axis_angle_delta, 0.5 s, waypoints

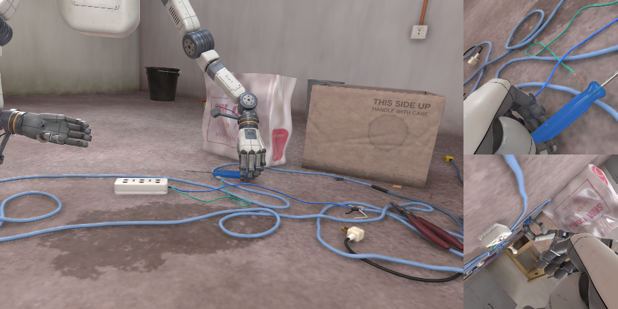R 391 -26 122, 74 67 3, -64 72 -28, 50, tips 15 14 124, 21 79 125, 4 79 125, -12 80 122, -27 82 109. L 362 432 17, 0 0 -100, -100 9 0, 17, tips 16 -29 124, 22 -61 125, 4 -61 126, -13 -59 122, -27 -57 109. Camera 1246 157 329, -93 25 -26, 24 97 7

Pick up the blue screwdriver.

right gripper: 5.0; thumb: 0.0 0.0 0.0; index: 0.0 0.0 0.0; middle: 0.0 0.0 0.0; ring: 0.0 0.0 0.0
left position: -0.1 -0.5 3.1; gripper: 0.2; thumb: -0.2 -1.8 -0.5; index: -0.1 1.0 -0.4; middle: 0.0 0.5 -0.2; ring: 0.0 0.3 0.0; little: 0.0 -0.1 0.0
